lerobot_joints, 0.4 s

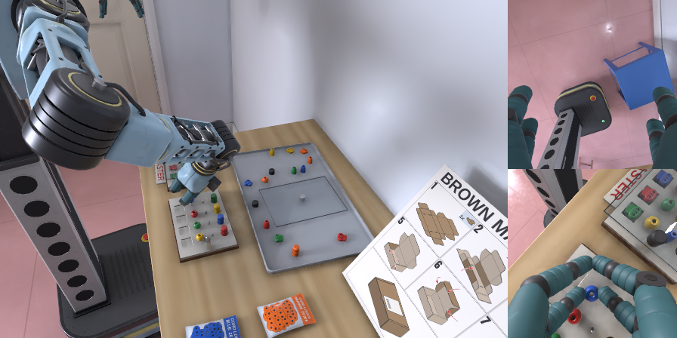R joints 61 94 -102 122 103 -58 -16, 234 -296 56, -25 43 -87, 86 51 0, 0, tips 19 -6 130, 19 7 130, -19 13 132, -19 -15 132. L joints 109 117 -97 125 -92 103 -14, 276 478 247, 0 0 -100, 92 -38 0, 112, tips 19 66 131, 19 -66 131, -19 -66 131, -19 66 131. Torso joints 729. Base. Camera 99 -921 660, 34 68 -65, 90 -44 1
{"right_j1.pos": 61.5, "right_j2.pos": 93.8, "right_j3.pos": -102.1, "right_j4.pos": 122.2, "right_j5.pos": 103.2, "right_j6.pos": -58.3, "right_j7.pos": -15.7, "right_grip.pos": 0, "right_thumb_x.pos": 18.6, "right_thumb_y.pos": -6.4, "right_thumb_z.pos": 130.5, "right_index_x.pos": 18.6, "right_index_y.pos": 6.8, "right_index_z.pos": 130.5, "right_middle_x.pos": -18.6, "right_middle_y.pos": 12.9, "right_middle_z.pos": 132.0, "right_ring_x.pos": -18.6, "right_ring_y.pos": -14.6, "right_ring_z.pos": 131.6, "left_j1.pos": 108.7, "left_j2.pos": 116.9, "left_j3.pos": -97.3, "left_j4.pos": 125.1, "left_j5.pos": -91.6, "left_j6.pos": 102.6, "left_j7.pos": -13.8, "left_grip.pos": 100, "left_thumb_x.pos": 18.5, "left_thumb_y.pos": 66.1, "left_thumb_z.pos": 131.0, "left_index_x.pos": 18.6, "left_index_y.pos": -66.1, "left_index_z.pos": 131.1, "left_middle_x.pos": -18.6, "left_middle_y.pos": -66.1, "left_middle_z.pos": 131.1, "left_ring_x.pos": -18.6, "left_ring_y.pos": 66.1, "left_ring_z.pos": 131.0, "t1.pos": 729.2, "forward.pos": 0.0, "left.pos": 0.0, "turn_left.pos": 0.0}

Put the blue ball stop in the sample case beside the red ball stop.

{"right_j1.pos": 60.9, "right_j2.pos": 92.7, "right_j3.pos": -102.5, "right_j4.pos": 121.1, "right_j5.pos": 103.0, "right_j6.pos": -57.3, "right_j7.pos": -15.9, "right_grip.pos": 0, "right_thumb_x.pos": 18.6, "right_thumb_y.pos": -4.1, "right_thumb_z.pos": 130.3, "right_index_x.pos": 18.6, "right_index_y.pos": 3.5, "right_index_z.pos": 129.2, "right_middle_x.pos": -18.6, "right_middle_y.pos": 5.5, "right_middle_z.pos": 129.5, "right_ring_x.pos": -18.6, "right_ring_y.pos": -7.5, "right_ring_z.pos": 129.4, "left_j1.pos": 108.7, "left_j2.pos": 116.8, "left_j3.pos": -97.3, "left_j4.pos": 125.1, "left_j5.pos": -91.6, "left_j6.pos": 102.6, "left_j7.pos": -13.8, "left_grip.pos": 100, "left_thumb_x.pos": 18.5, "left_thumb_y.pos": 66.1, "left_thumb_z.pos": 131.0, "left_index_x.pos": 18.6, "left_index_y.pos": -66.1, "left_index_z.pos": 131.1, "left_middle_x.pos": -18.6, "left_middle_y.pos": -66.1, "left_middle_z.pos": 131.1, "left_ring_x.pos": -18.6, "left_ring_y.pos": 66.1, "left_ring_z.pos": 131.0, "t1.pos": 729.1, "forward.pos": -0.2, "left.pos": -0.1, "turn_left.pos": 0.0}
